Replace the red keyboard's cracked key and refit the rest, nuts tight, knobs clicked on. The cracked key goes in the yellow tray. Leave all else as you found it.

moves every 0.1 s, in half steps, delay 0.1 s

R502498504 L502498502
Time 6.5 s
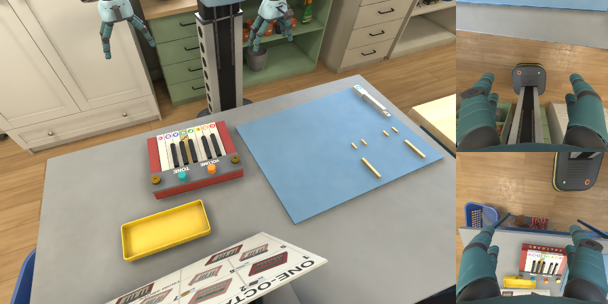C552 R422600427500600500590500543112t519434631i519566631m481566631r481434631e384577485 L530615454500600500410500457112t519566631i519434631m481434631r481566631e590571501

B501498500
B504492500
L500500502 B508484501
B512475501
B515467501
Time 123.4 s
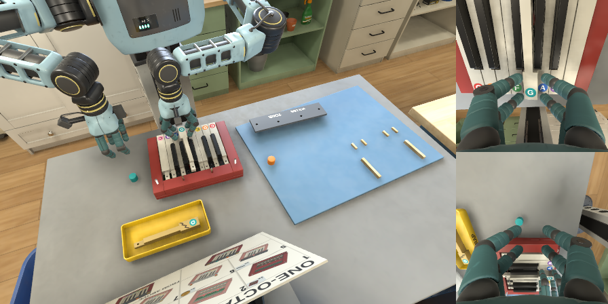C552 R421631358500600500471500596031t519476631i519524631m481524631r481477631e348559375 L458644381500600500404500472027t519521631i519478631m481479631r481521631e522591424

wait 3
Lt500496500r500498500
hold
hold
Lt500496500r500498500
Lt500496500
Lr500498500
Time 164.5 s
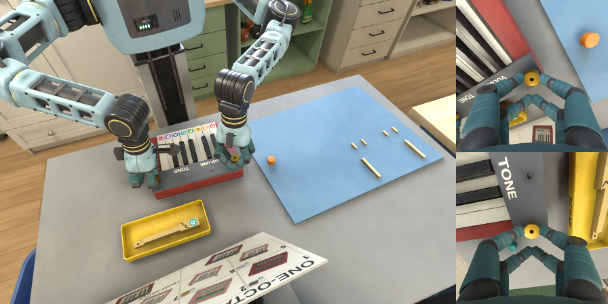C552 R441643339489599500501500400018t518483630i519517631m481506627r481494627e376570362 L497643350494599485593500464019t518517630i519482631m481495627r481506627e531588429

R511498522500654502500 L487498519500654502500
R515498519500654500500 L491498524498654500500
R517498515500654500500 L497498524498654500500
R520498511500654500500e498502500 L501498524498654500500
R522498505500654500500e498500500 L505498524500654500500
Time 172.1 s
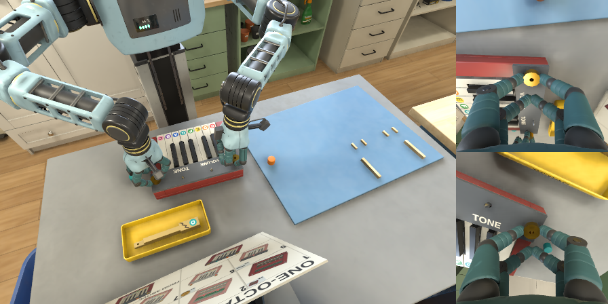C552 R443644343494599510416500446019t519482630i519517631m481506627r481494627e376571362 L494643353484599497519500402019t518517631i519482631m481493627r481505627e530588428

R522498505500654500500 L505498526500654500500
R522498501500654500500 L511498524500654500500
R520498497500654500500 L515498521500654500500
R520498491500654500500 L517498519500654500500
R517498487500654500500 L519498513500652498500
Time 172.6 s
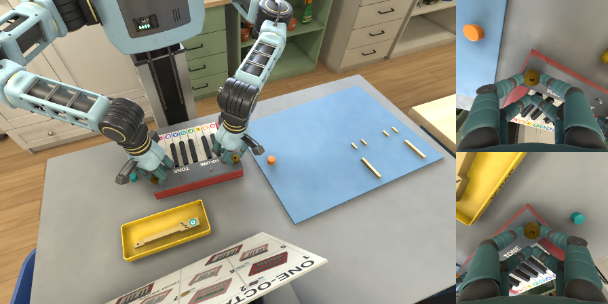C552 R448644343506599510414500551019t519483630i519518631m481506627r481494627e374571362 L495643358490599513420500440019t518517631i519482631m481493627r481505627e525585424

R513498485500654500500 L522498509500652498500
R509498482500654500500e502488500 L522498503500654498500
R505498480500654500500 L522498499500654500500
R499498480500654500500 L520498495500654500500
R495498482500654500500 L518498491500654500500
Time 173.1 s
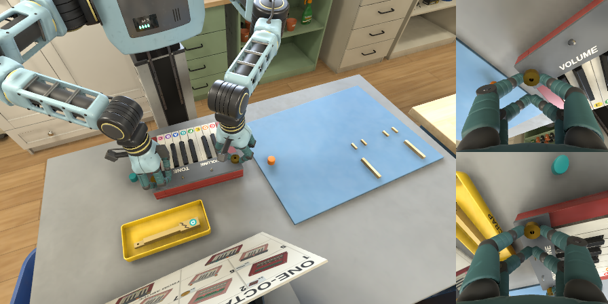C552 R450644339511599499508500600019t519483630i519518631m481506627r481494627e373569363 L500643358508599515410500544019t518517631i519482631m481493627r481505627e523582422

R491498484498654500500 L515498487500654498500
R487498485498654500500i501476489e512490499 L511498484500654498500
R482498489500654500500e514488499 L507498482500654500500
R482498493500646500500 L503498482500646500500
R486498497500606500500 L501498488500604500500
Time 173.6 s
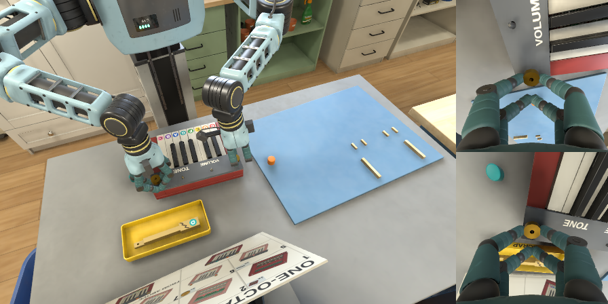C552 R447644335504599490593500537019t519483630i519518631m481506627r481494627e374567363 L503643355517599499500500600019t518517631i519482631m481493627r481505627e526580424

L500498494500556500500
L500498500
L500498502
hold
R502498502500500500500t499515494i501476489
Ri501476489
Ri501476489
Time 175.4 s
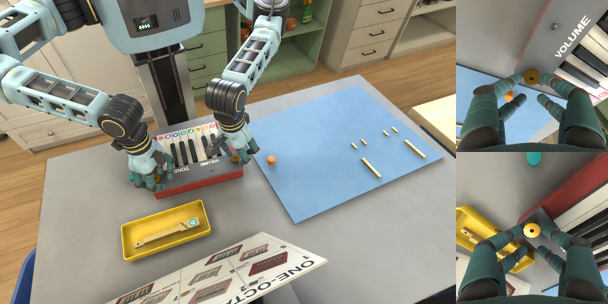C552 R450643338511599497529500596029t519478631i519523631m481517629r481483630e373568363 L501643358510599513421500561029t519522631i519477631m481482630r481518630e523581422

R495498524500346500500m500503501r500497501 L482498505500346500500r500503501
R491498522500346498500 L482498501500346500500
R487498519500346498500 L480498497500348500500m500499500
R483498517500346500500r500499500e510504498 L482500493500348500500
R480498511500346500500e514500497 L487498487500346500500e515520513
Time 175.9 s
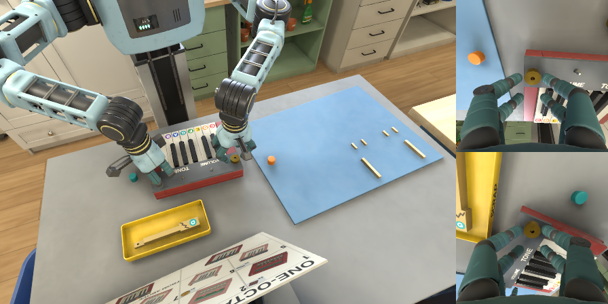C552 R448643342508599509427500568028t519478631i519523631m481522631r481478631e374571363 L496643359493599515410500456029t519522631i519477631m481478631r481522631e524584423

R478498507500346500500e512498499 L491498486500346500500
R478500501500346500500e512498499 L495500484500346502500
R480498497500346500500 L497498482500346502500
R480498493500346500500 L501498482500346502500
R484498489500346500500 L507498484500346500500
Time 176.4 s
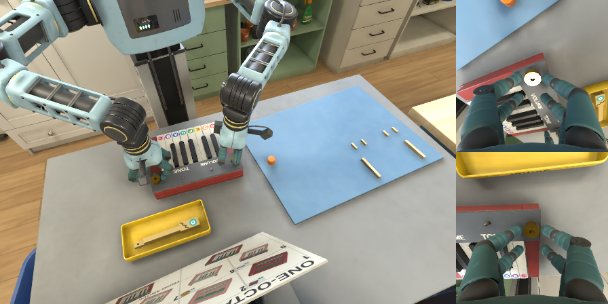C552 R444643343496599511407500464028t519478631i519523631m481522631r481478631e375571362 L494643355484599500499500400029t519522631i519477631m481478631r481522631e529588427

R487500485500346500500 L511500486500346500500
R491498482500346500500 L515500489500346500500
R495498482500346500500 L516498491500346502500
R501498480500346500500e502496500 L520498495498346502500
R505500482498346500500e500494500 L520500499498346500500
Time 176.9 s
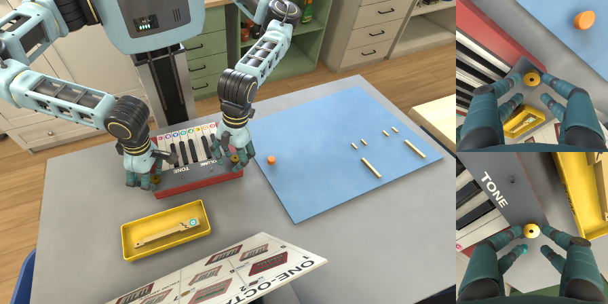C552 R441643339489599502491500400028t519478631i519523631m481522631r481478631e376571362 L496643351493599486589500455029t519522631i519477631m481478631r481522631e532589429

R511502482498346500500e500496500 L520502505500346500500
R513502485500346500500e494496502 L518502509500346500500
R512502491500372500500 L516500511500372500500
R508500494500420500500 L510500508500420500500
hold
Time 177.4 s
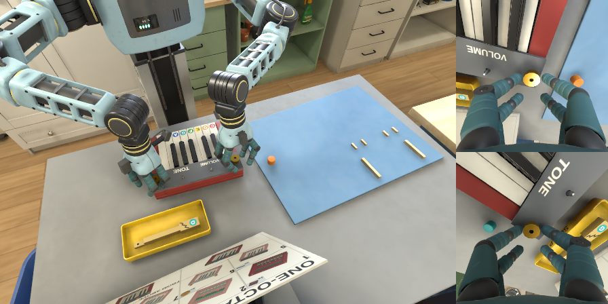C552 R443644335494599491584500446028t519478631i519523631m481522631r481477631e375570362 L501643351509599487581500558029t519522631i519477631m481478631r481522631e529590428

R502498502
hold
hold
Rt500504500i500496500m500495500r500505500 Lt500495500i500505500m500504500r500495500
R500498504 L498498502
R500498504498504500500i500496500 L498498502498502498500t500495500i500505500r500495500
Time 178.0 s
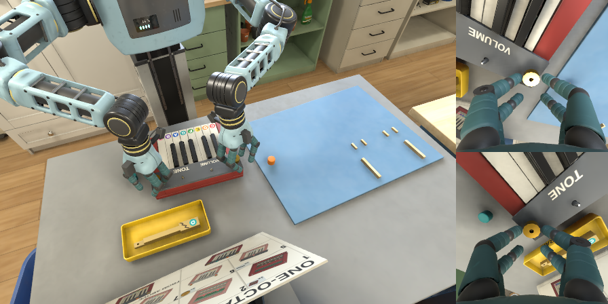C552 R444644335495599490591500460027t519479631i519522631m481522631r481478631e375570362 L501643351511599488571500570028t519522631i519478631m481478631r481522631e529590427

R500498504498506500500t500499500i500496500m500495500r500505500 L498496502498504498500t500495500i500499500m500504500r500495500
R500498504500508500500i500501500m500496500r500505500 L500498502500508498500t500500499i500499500m500504501r500495500
R498498504500516500500t500503500i500495499m500496499r500504499 L498498500500516500500
R494498508500556500500t500510497i500486495m500488495r500512495 L492498498500556500500t500496499i500505499m500502499r500497499
R489498512500600500500t500516494i500477490m500481490r500519490 L486498495500600500500t500490497i500515495m500511495r500489495
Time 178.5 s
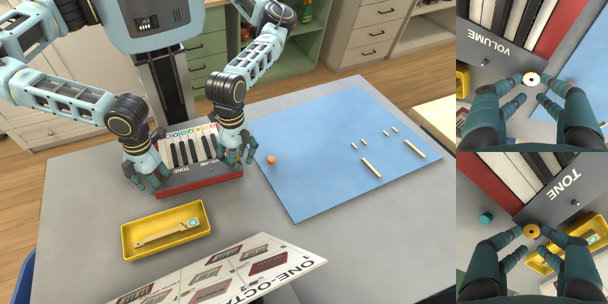C552 R443643335495599490589500455024t519480631i519520631m481515631r481485631e375570362 L501643351512599488574500567023t519519631i519479631m481484631r481514631e529590427

R487498517500634500500t500516493i500476489m500481490r500519490 L482498497500634500500t500484495i500523491m500519491r500481491
R489498522500648500500t500516494i500475489m500486493r500513493 L482498499500648500500t500482492i500524489m500520490r500480489
R493498524500652500500m500488494e510500498 L480498503500654502500t500482493m500514493r500486493
R499498524500654500500 L480498507500654502500
R503498524500654500500 L482498511500654502500
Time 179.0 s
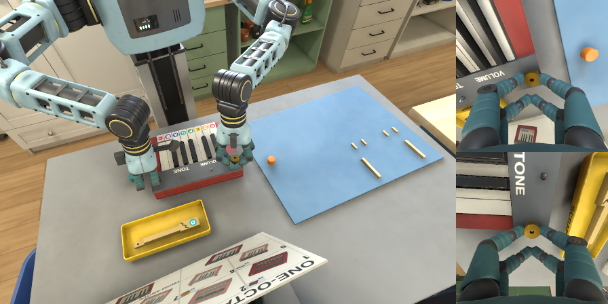C552 R441644338489599497523500403019t518482630i519518631m481505627r481494627e376571362 L498643350498599484599500486018t519517631i519483631m481494627r481505627e531589429

R507498524500654500500 L483498515498654500500
R511498520500654500500 L485498519498654500500
R515498519500654500500 L489498522498654500500
R519498515500654500500e500500500 L495498524500654500500
R522498511500654500500e500494500 L499498524500654500500
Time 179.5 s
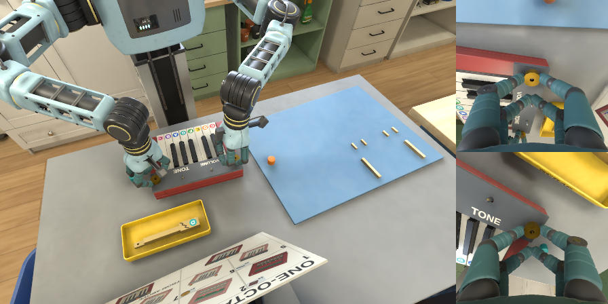C552 R443644342493599509423500437019t518483630i519518631m481505627r481494627e376572362 L494643353484599495531500405018t519517631i519483631m481494627r481505627e530588428

R522498505500654500500 L503498524500654500500
R522498501500654500500 L507498522500654500500
R520498495500654500500 L513498521500654500500
R518498491500654500500 L515498519500656500500
R515498487500654500500 L517498515500656498500
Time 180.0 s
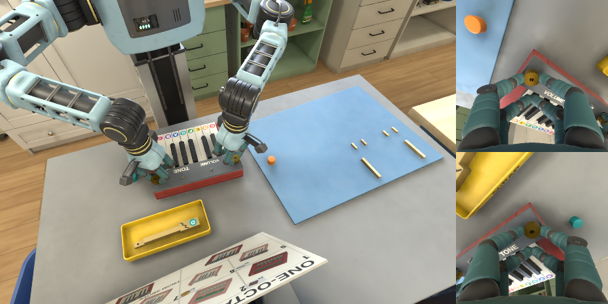C552 R447644343504599511409500541019t518483630i519518631m481505627r481494627e374571362 L495643357488599512428500430018t519516631i519482631m481494627r481505627e525585424

R513498485500654500500 L520498509500654498500
R507498482500654500500e502486500 L522498505500654498500
R503498482498654500500e502486500 L522498499500654498500
R499498482498654500500e504486500 L520498495500654500500
R495498482500654500500 L518498491500654500500
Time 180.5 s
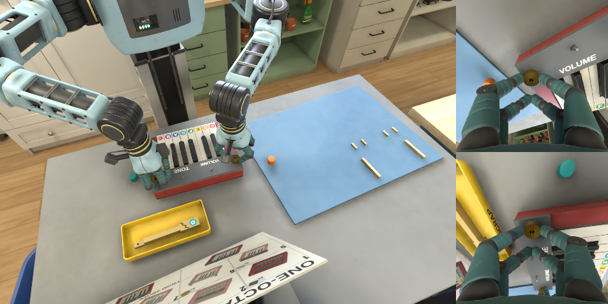C552 R450644339511599501497499600019t518483630i519518631m481505627r481494627e373569363 L499643358506599516406500534018t519516630i519482631m481494627r481505627e522582422

R489498483500654500500 L515498487500654500500
R487498487500654500500 L511498484500654500500
R482498491500656500500 L507498482500654500500
R482498495498646500500e512492499 L503498482500646500500
R486498497498606500500e512492499 L501498488500604500500
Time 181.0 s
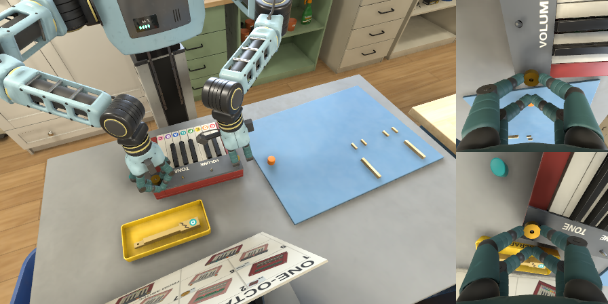C552 R447644335506599490588500547019t518482630i519518631m481505627r481494627e374568363 L502643355517599502489500599018t519516631i519482631m481494627r481505627e525580423

L500498494498556500500
R498498502 L500498498498520500500
Rt500510497i499482493m500494498r500505498
Rt500506499i499488496m500500501r500500501
hold
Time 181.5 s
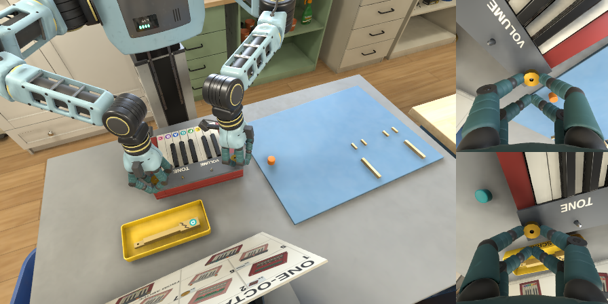C552 R445644334501599488600500502019t518482630i519518631m481505627r481494627e375567363 L502643353516599494535500594018t519516631i519482631m481494627r481505627e528579425

Rt500507498 L500500502500500500500
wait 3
L500500502500500500500
hold
Li501525489
Lm500512493r500489493
Rt500505498i500492497 L500498502500498500500t500488496i500518493m500507496r500492496
R502498502500494500500t500502500i500498500m500499500r500501500 L502498502500492500500t500497499i500505499m500501499r500499499
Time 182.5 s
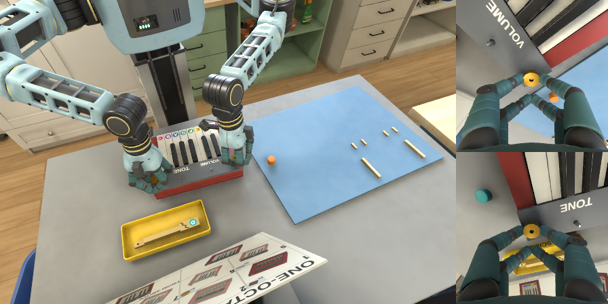C552 R446644335500599488600500502020t518482631i519518631m481507628r481493628e375567363 L502643353516599494536500593018t519516631i519482631m481494627r481505627e528579424

R504498502500480500500t500499500i500501500m500501500r500499500 L502498504500476500500t500501500i500499500m500497500r500503500
R510498504500440500500t500497500i500503500m500504500r500496500 L502498510500438500500t500503500i500496500m500495500r500506500
R514498507500400500500t500495500i500505500m500505500r500495500 L501498516500398500500t500505500i500494500m500492501r500508501
R518496511500372500500 L499496520500370500500t500505500i500494500m500489503r500513503
R515496513500362500500t500499500i500501500m500508501r500493501 L495496522500360500500t500505500i500498500m500490503r500512503
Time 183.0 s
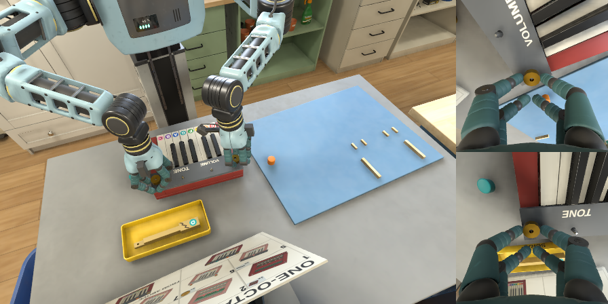C552 R447644335504599489595500530026t519478631i519521631m481510628r481490628e374567363 L502643354517599499508500600025t519520631i519479631m481489627r481509627e526579424

R513496517500358500500m500509502r500492502e498506500 L493496522500358500500t500501500i500501500m500492503r500510503
R511498518500356500500i500499500m500509502r500492502e500504500 L489498520500358500500
R507498522500356500500r500493502 L487498515500358500500m500497501
R503498524500356500500m500504501 L485500513500356498500
R499498524500356500500 L484500509500356498500
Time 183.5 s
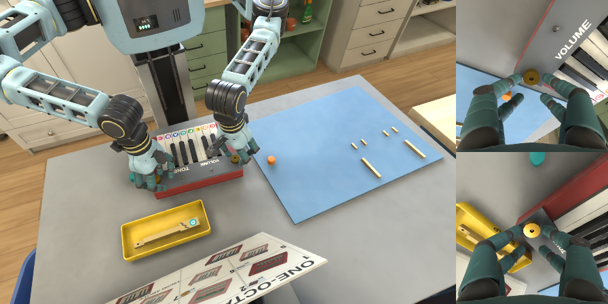C552 R450643338511599497525500597029t519477631i519522631m481520630r481481630e373569363 L500643358509599514419499558030t519523631i519477631m481478631r481522631e523581422

R497498522500356498500 L482500507500356500500
R491498520500358498500 L482498501500358500500
R489500520500358500500m500501500r500499500 L482498497500358500500
R485500515500356500500e512502499 L484498493500358500500
R483498513500356500500e516502497 L484498491500356500500
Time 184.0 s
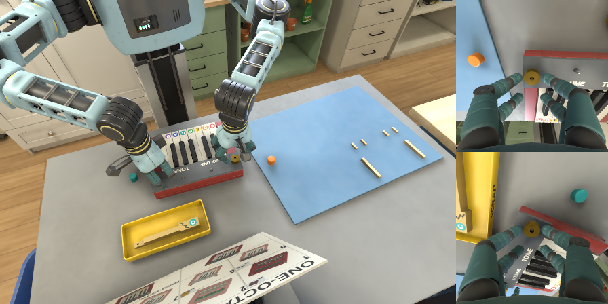C552 R449643342508599509429500571029t519477631i519522631m481522631r481478631e373571363 L496643358493599516408500460029t519523631i519477631m481477631r481522631e524584423

R480498507500356500500e512500499 L488498489500356500500
R480498505500358500500e512498499 L491500488500356500500
R480500499500358500500 L497500484500356500500
R480498495500356500500 L501498484500358502500
R482498491500356500500 L505498484498358502500
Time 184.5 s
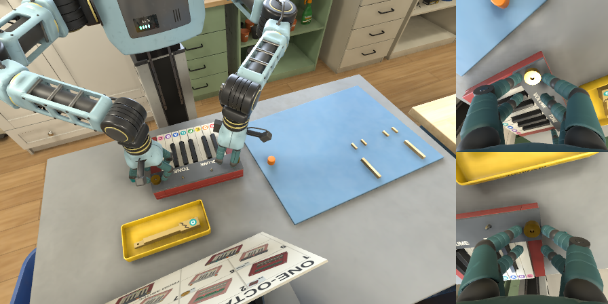C552 R444643343497599511403500475029t519477631i519522631m481523631r481477631e376571362 L494643355484599502488500401029t519523631i519477631m481477631r481522631e529586426

R484498489500356500500 L509498484498356502500
R489498487500358500500 L511498486500356500500
R493498484500358500500 L515500489500356502500
R497500482500358500500e504492500 L516500493500356500500
R501502482500356500500 L518502497500356500500
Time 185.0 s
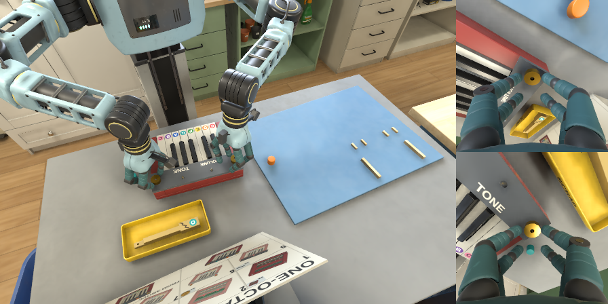C552 R441643340489599503472500404029t519477631i519522631m481523631r481477631e376571362 L496643351490599487580500439029t519523631i519477631m481477631r481522631e532587429

R505502482500356500500 L518502501500358500500
R507500484500366500500 L518502503500368500500
R506500490500408500500 L512500503498408500500
R502500496500452500500 L506498504498450500500
L502498504
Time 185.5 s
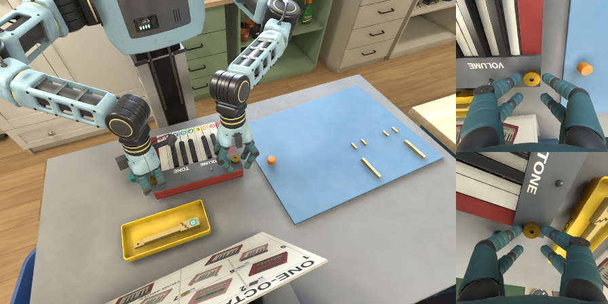C552 R442644336491599493563500423029t519477631i519522631m481523631r481477631e376570362 L500643350505599484595500530029t519523631i519477631m481477631r481522631e531587428

hold
hold
Rt500501500i500499500r500501500 Lt500499500i500501500m500501500r500499500
Rt500510500i500495500m500490500r500510500 Lt500490500i500505500m500510500r500495500
Lm500507500
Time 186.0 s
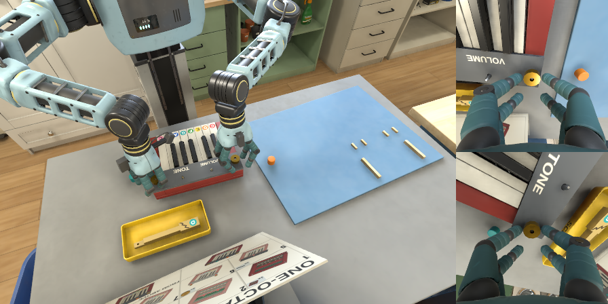C552 R442644336492599492569500427028t519478631i519522631m481522631r481478631e375571362 L500643350507598484593500538028t519522631i519478631m481478631r481522631e531587428

Rt500505500i500495500m500496500r500505500 Lt500495500i500505500m500505500r500495500
R502498502498500500500t500499499i500499499m500496500r500504500 Lt500501499i500501500m500504500r500495500
Rt500513494i500481492m500485493r500515493 Lr500495500
Rt500523489i500468483m500471484r500529484 Lt500496499i500503499m500502500r500499500
Rt500531483i500459474m500464474r500536474 Lt500484495i500520492m500517492r500483493
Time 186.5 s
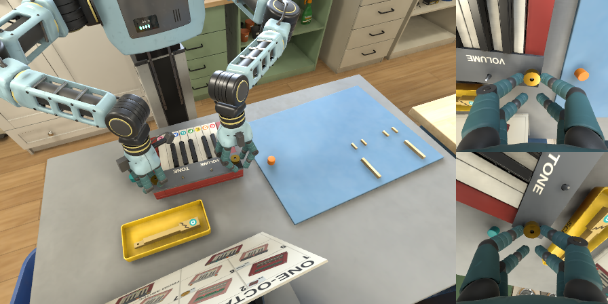C552 R442644336491599492569500427020t518482631i519518631m481508629r481492629e376571362 L500643350507598484593500537023t519519631i519480631m481486631r481515631e531587428

Rt500530484m500472479r500528479 Lt500474488i500535481m500531481r500470482
Lt500470483i500541472m500536473r500464474
Rm500473480 Lt499471484i500540473m500527479r500472479
R500498504500528500500 L494498502500532500500t499472485i500540474m500527481r500473481
R496498510500572500500 L488498499502578500500i500541474m500527480r500473480
